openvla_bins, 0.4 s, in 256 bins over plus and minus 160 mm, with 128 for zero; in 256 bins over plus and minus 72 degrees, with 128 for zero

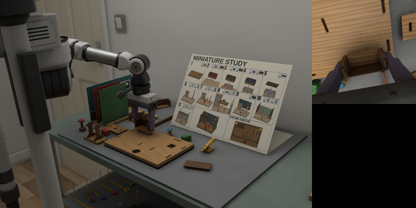R -45 72 1260, 6 94 33, -71 -19 68, 75. Base. Camera 543, -7 -94 -33

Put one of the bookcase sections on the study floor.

129 134 130 128 128 128 150 128 128 128
